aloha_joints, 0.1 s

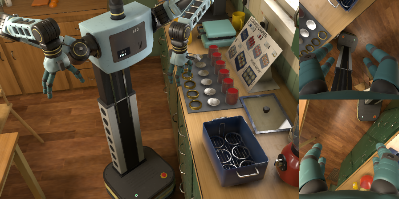R joints 41 134 -13 119 -44 101 102, 264 -396 1409, 0 0 -100, 0 100 0, 112, tips 19 -66 131, 19 66 131, -19 66 131, -19 -66 131. L joints 129 30 -113 113 -59 77 -1, 385 68 1269, 0 0 -100, 27 -96 0, 71, tips 19 43 132, 19 -43 132, -19 -43 132, -19 43 132. Torso joints 905. Base. Camera 1195 -673 2081, -63 44 -65, 62 78 -8
[2.259, 0.517, -1.968, 1.975, -1.031, 1.340, -0.022, 0.63, 0.019, 0.043, 0.132, 0.019, -0.043, 0.132, -0.019, -0.043, 0.132, -0.019, 0.043, 0.132, 0.712, 2.341, -0.234, 2.075, -0.762, 1.763, 1.781, 1.00, 0.019, -0.066, 0.131, 0.019, 0.066, 0.131, -0.019, 0.066, 0.131, -0.019, -0.066, 0.131, 0.905, 0.000, 0.000, 0.000]

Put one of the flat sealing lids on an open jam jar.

[2.239, 0.690, -2.121, 2.153, -1.185, 1.239, 0.109, 0.41, 0.019, 0.029, 0.130, 0.019, -0.021, 0.129, -0.019, -0.021, 0.129, -0.019, 0.021, 0.129, 0.710, 2.342, -0.230, 2.076, -0.762, 1.763, 1.783, 1.00, 0.019, -0.066, 0.131, 0.019, 0.066, 0.131, -0.019, 0.066, 0.131, -0.019, -0.066, 0.131, 0.905, 0.000, 0.000, 0.000]
